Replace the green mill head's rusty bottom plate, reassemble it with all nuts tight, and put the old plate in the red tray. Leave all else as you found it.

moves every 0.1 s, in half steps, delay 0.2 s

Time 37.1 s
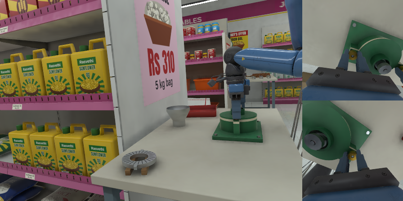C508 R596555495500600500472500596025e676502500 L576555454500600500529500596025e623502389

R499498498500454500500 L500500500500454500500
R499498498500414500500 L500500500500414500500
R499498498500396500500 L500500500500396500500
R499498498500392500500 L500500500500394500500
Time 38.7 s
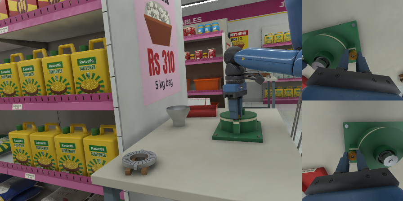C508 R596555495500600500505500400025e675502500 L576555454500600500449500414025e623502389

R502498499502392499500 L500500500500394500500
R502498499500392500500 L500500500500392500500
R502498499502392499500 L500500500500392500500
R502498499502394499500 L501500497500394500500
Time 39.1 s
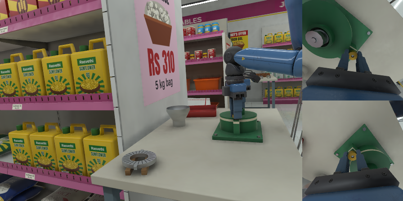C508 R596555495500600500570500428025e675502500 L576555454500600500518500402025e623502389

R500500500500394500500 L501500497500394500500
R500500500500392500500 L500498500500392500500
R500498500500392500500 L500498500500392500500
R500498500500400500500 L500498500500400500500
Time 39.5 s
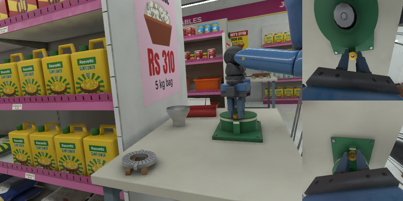C508 R596555495500600500600500502025e675502500 L576554453500600500584500446025e623502389

R500496500500440500500 L502496499500438500500
R500492500500480500500 L502492499
L500494500
hold
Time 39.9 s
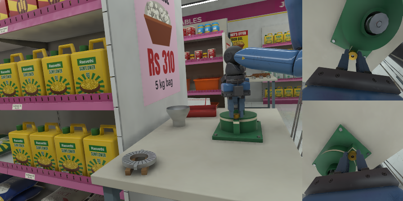C508 R596554495500600500588500548025e675502500 L576553453500600500600500491025e623502389

hold
R502484499 L500484500
R501468502500502500500 L497468499500502500500
R497464516500514500500 L487466492500514500500
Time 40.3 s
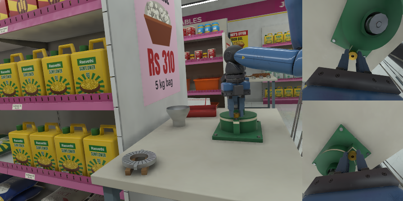C508 R596552495500600500588500548025e675502500 L576552453500600500600500491025e623502389

R495472529500526500500 L474472486500528500500
R494488536500530500500 L464486481500534500500
R491504541500532500500 L460504478498534501500
R492518543502534499500 L460518478498534501500
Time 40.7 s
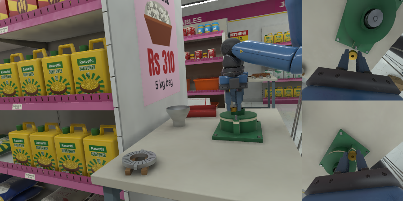C508 R595547500500600500594500533025e674502499 L571546451500600501596500474025e623503391

R494526542502534499500 L461524480500536500500
R494530542500534500500 L464530481500536500500
R493532541500536500500 L466534480501536502500
R492534539502536499500 L468534481501538502500
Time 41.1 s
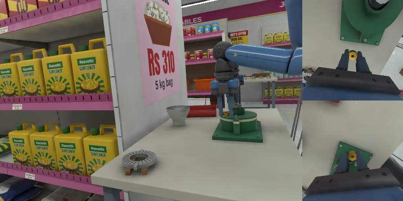C508 R593552510500600500600500507025e671503497 L562552446501600500586499449025e622503394

R492536539503536501500 L468534481500538500500
R494536538501536502500 L468536481498536501500
R494536536500534500500 L469538483498536501500
R493536534500534500500 L469538485501536502500
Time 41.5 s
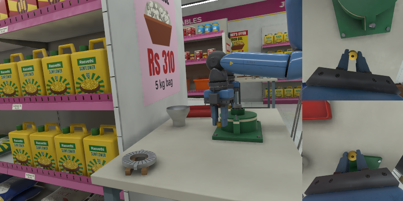C508 R592561520500600500597500476025e668503496 L554561441500600500565499424025e621503396

R495538534500536500500 L473540484501536502500
R497542528500536500500 L476542485500536500500
R496542525503532501500 L479540488500534500500
R497534516503520501500 L487534494500524500500
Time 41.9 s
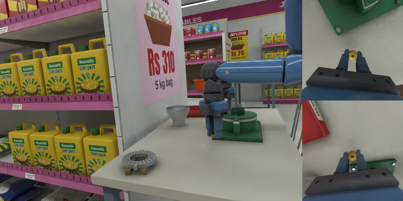C508 R590569526500600499588499453025e664503497 L549569438500600500545500411025e618503399

R499524504500510500500 L495526498
R500512500 L500514500500502500500
hold
R500500500
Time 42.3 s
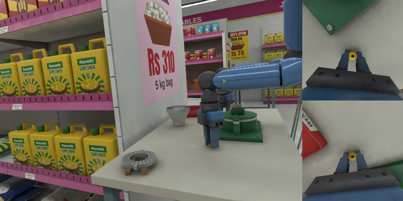C508 R590575528500600500583500444025e663503498 L547575437500600500535500406025e616503400

L502502499500500500500
R500500500500500500540 L502502499500500500511
R500500500500500500540
R500500500500500500540
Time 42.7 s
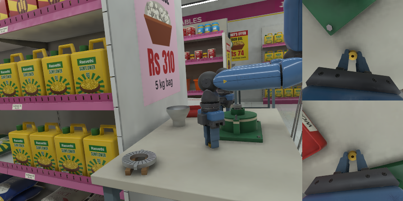C508 R590575528500600500583500444025e663503498 L547575437500600500535500406025e617503400

R500500500500500500540
R500500500500500500540
hold
hold
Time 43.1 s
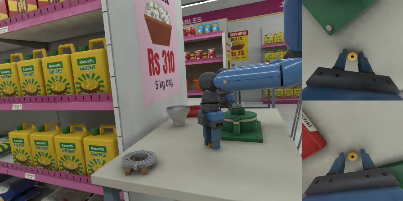C508 R590575528500600500583500444065e663503498 L547575437500600500535500406036e617503400

hold
hold
hold
R500496500 L500496500
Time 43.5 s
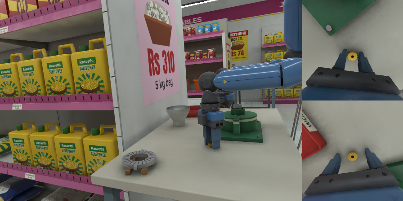C508 R590575528500600500583500444074e663503498 L547575437500600500535500406036e617503400

R500480500 L500478500
R499462498500502500500 L500460500500502500500
R500448489500514500500 L500464500500514500500
R499440479500528500500 L500476500500528500500
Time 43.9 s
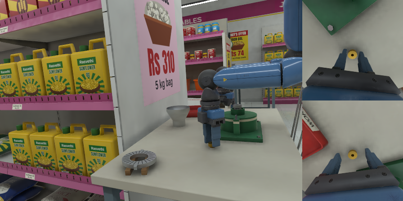C508 R590571528500600500583500444074e663503497 L547571437500600500534500406036e617503399

R498438469500534500500 L500484500500536500500
R498438463500536500500 L500486500500538500500
R496440459500538500500 L500484500500538500500
R497444454500538500500 L500484500500538500500
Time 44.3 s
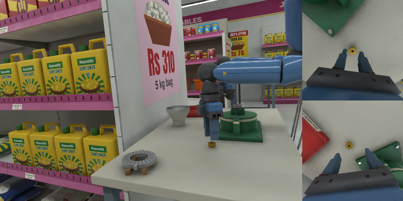C508 R590557521500600500567500426074e666503497 L547566437500600500510500400036e617503399

R497448448499538498500 L500486500500538500500
R495452444497538499500 L500486500500538500500
R494460441498536501500 L500484500500536500500
R495468436500536500500 L500484500500536500500
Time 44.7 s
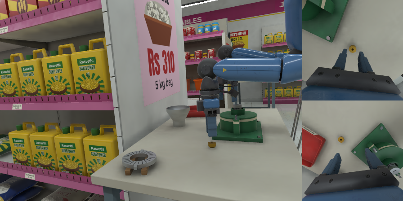C508 R589545510500600500542500409074e666503498 L547563437500600500480500402036e618503399

R495474432500538500500 L500484500500538500500
R494478428498538501500 L500484500500538500500
R494486428498538501500 L500484500500538500500
R494492428498538501500 L500486500500538500500
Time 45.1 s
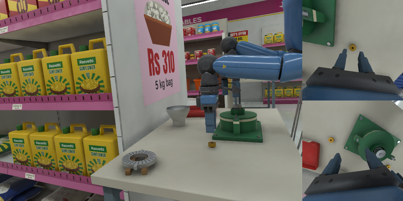C508 R588539495500600501515501401074e664503499 L547560437500600500453500412036e618503399

R493502431498536501500 L500486500500538500500
R495512436497534499500 L500484500500538500500
R496528446497534499500 L500484500500538500500
R496540459500530500500 L500486500500534500500
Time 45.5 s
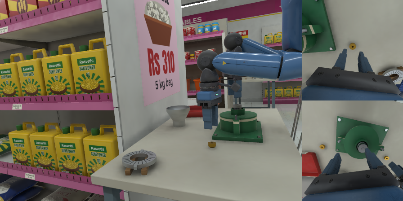C508 R587539480500600501487501401074e661504499 L547556437500600500429500430036e617503399

R498550477500518500500 L500492500500520500500
R500554494
R500548500
R500536500
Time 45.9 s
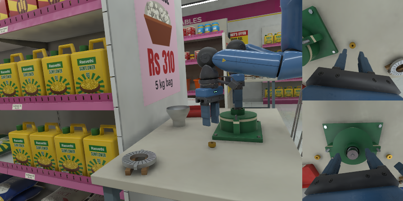C508 R586550474501600501473501404074e661504499 L547554437500600500418500442036e617503399

R500518500
hold
R501500502
hold
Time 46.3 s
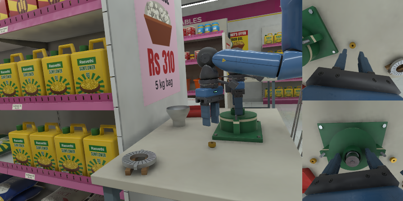C508 R586555474500600500473500404074e661503500 L547554437500600500419500442036e617503399

hold
hold
R500500500500500500469 L500498500500500500496
hold
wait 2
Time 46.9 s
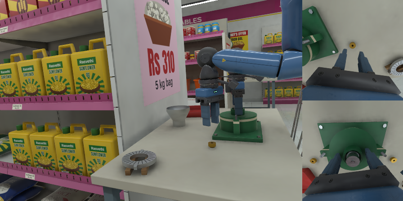C508 R586555475500600500473500404074e661503500 L547554437500600500419500442036e617503399

hold
hold
R502486499
R502460499
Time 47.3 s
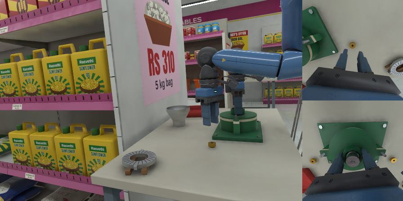C508 R586555474500600500473500404055e661503500 L547554437500600500419500442032e617503399

R500438500
R499430498
R507434508 L514492510
R517450526 L532482531
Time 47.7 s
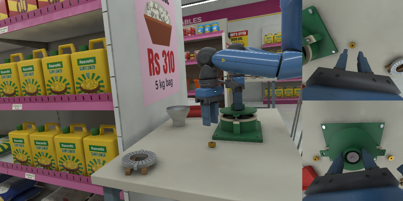C508 R586545475501600500473501404055e660504499 L547554437500600500419500442032e617503399

R532472542 L550474552
R542486553 L564470569
R550492565 L571474577
R556494576 L574482578
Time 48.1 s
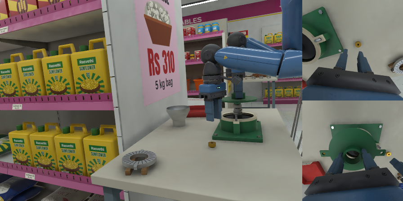C508 R592538483500600500473500404055e667503501 L557549448500600500419500442032e618503398

R560500581 L567492570
R560510581 L553506554499500498500
R559524577 L533526533
R555536574 L513546514
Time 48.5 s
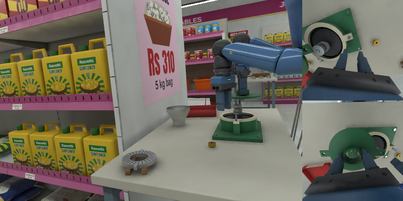C508 R603539498500600500473500404055e682501498 L570547462499600500419499442032e616503399

R551548569 L503554501
R548558564502502499500 L499546498
R544566559 L499528498
R540572554 L500512500
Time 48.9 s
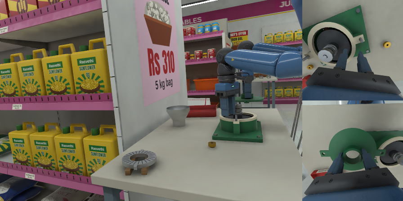C508 R615549514500600500473500404055e691497487 L573557465500600499419500442032e616503398

R532570544
R524568532
R515556520
R507536508
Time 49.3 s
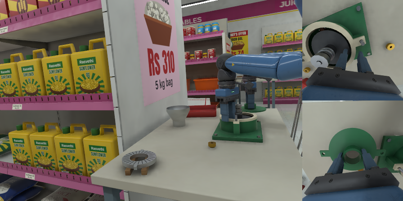C508 R623565525500600500472500404055e687497478 L573560465500600500419500442032e616503398

R501516502
hold
R500496500
hold
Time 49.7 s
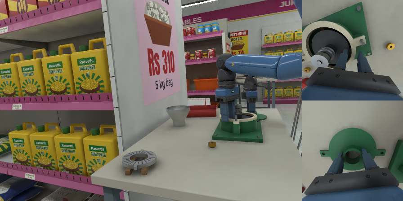C508 R625573527500600500472500404055e686497478 L573560465500600500419500442032e616503398

hold
R500502500500500500511 L499500498500500500468
hold
L500500500
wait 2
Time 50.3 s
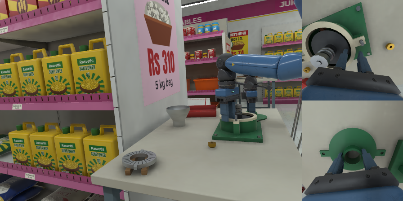C508 R625573527500600500472500404057e685497478 L573560465500600500419500442032e616503398

hold
hold
hold
L500488500
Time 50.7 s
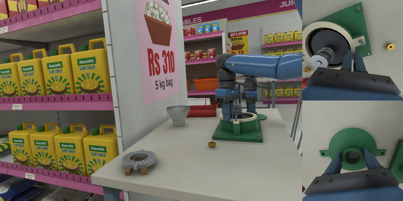C508 R625573527500600500472500404066e685497478 L572560465500600500419500442012e616503398

L500470500
R500486500 L500458500
R500462500 L500452500
R495444491500504500500 L500448500
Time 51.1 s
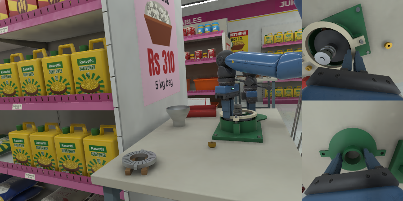C508 R625571527500600500472500404066e686497478 L572553465500600500419500442012e616503398

R484436478500510500500 L502448499
R469436460500514500500 L493452498
R456438441500518500500 L475458496
R448440429498520501500 L460468495
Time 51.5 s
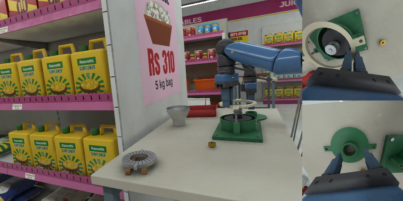C508 R621559522500600501466501406066e689497481 L572543465500600500419500442012e615504400

R442442425498522501500 L447480493
R439448422498522501500 L433490489
R438454418498522501500 L415498487
R436462414498520501500 L408512485
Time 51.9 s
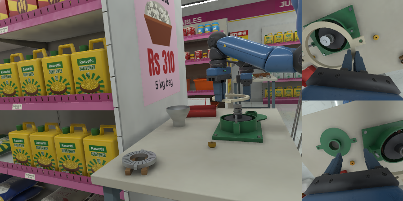C508 R609546506500600501451501413066e687499495 L561538463500600500419500442012e610503405

R435468410498520501500 L410530485
R436480412499522498500 L416544485
R437496416499520498500 L421556485
R445514428498518501500 L424560488
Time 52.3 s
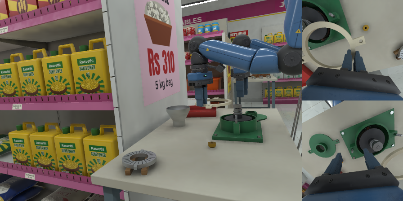C508 R595539487500600501438501422066e671503501 L541544460501600499419500442012e601502411

R460532446498516501500 L425562490
R476542468498510501500 L431564490
R489544487 L437570490
R497532499498526501500 L451572492
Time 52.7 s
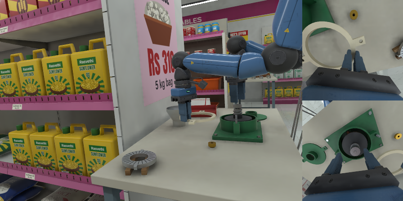C508 R587545475501600501430501429066e660504499 L524558457501600499419500442012e592500415

R501514502498570501500 L466568495501498502500
R500504500501600502500 L482558498
R502500499501608502500 L494540500
R502500499500584500500 L500520500
